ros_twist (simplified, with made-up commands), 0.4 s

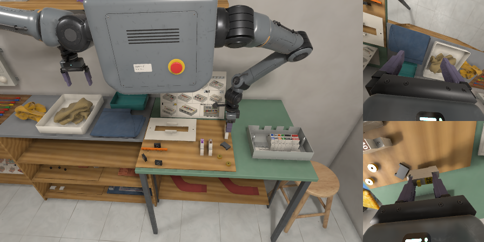R 261 -330 92, 0 1 -100, 99 -16 0, 44. L 310 436 378, 0 0 -100, 0 100 0, 94. Base. Camera -668 -65 926, 77 0 -64, -2 -100 -3

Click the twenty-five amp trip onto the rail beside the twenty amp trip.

right_twist: {linear: {x: -0.031, y: -0.090, z: 0.055}, angular: {x: 0.02, y: 0.01, z: -1.42}}
right_gripper: {position: 0.034}
left_twist: {linear: {x: 0.000, y: 0.000, z: 0.000}, angular: {x: 0.00, y: 0.00, z: 0.00}}
left_gripper: {position: 0.094}
cmd_vel: {linear: {x: 0.000, y: 0.000}, angular: {z: 0.000}}
